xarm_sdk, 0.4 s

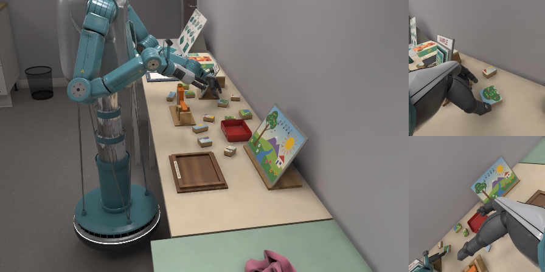R 385 -275 302, 44 82 -37, 71 -56 -41, 96, tips 15 -12 123, 21 106 124, 4 106 125. L 554 120 65, 48 -19 -86, -37 -93 0, 42, tips 15 -8 124, 15 -86 125, 6 -44 74. Base. Camera 233 -1798 842, 12 88 -47, 99 -12 3
right.set_servo_cartesian([385.5, -275.1, 301.6, -131.4, -56.5, 8.3])
right.set_gripper_position(850)
right.move_thumb(15.0, -12.0, 123.1)
right.move_index(21.2, 105.6, 124.3)
right.move_middle(4.0, 106.3, 125.3)
left.set_servo_cartesian([554.3, 119.8, 64.5, 179.9, -30.9, -21.6])
left.set_gripper_position(368)
left.move_thumb(15.3, -8.1, 124.4)
left.move_index(15.2, -85.5, 125.5)
left.move_middle(6.1, -43.8, 74.2)
base.move(0.0, 0.0, 0.0)

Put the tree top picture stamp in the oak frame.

right.set_servo_cartesian([385.5, -275.2, 301.6, -131.5, -56.5, 8.3])
left.set_servo_cartesian([567.3, 114.2, 46.4, 180.0, -30.9, -21.6])
left.set_gripper_position(367)
left.move_thumb(15.4, -7.9, 124.4)
left.move_index(15.2, -85.6, 125.5)
left.move_middle(6.1, -43.8, 73.6)
